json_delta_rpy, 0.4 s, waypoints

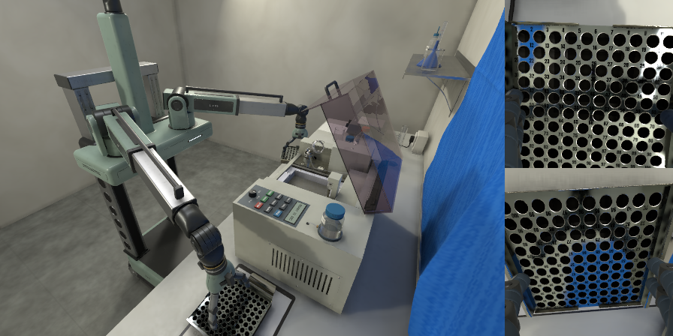R 744 -354 67, 22 4 -98, 2 100 4, 126, tips 0 -73 146, 12 70 147, -12 70 147. L 569 555 95, 10 -16 -98, -95 -32 -4, 126, tips 0 82 137, 12 -77 147, -12 -77 147. Camera 996 -640 760, -45 72 -53, 85 53 1

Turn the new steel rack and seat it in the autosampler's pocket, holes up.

{"right": {"position": {"x": -26.4, "y": -0.1, "z": 77.1}, "rotation": {"roll": 0.1, "pitch": 0.0, "yaw": 0.0}, "grip": 0.86, "thumb": {"thumb_x": 0.0, "thumb_y": 12.9, "thumb_z": 3.8}, "index": {"index_x": 0.0, "index_y": -11.2, "index_z": 2.9}, "middle": {"middle_x": 0.0, "middle_y": -11.7, "middle_z": 3.1}}, "left": {"position": {"x": -23.9, "y": -40.3, "z": 103.8}, "rotation": {"roll": -0.7, "pitch": 0.0, "yaw": 11.4}, "thumb": {"thumb_x": 0.0, "thumb_y": 40.3, "thumb_z": -36.7}, "index": {"index_x": 0.0, "index_y": -30.2, "index_z": -30.3}, "middle": {"middle_x": 0.0, "middle_y": -30.3, "middle_z": -31.2}}}
